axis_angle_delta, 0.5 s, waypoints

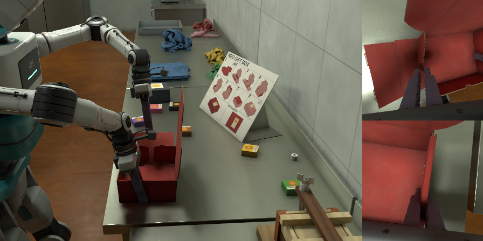R 480 -169 19, 24 -1 -97, -4 -100 0, 9. L 499 100 125, 11 -31 -94, -6 -95 31, 10. Base. Camera 541 -1266 750, 5 92 -40, 100 -6 -1

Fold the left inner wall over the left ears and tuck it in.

right position: -0.1 0.0 -1.2; rotation: -0.52 0.85 -0.01 0.2; gripper: 0.0
left position: -0.3 12.3 -2.0; rotation: 0.80 -0.60 0.08 6.7
base: 0.0 0.0 0.0
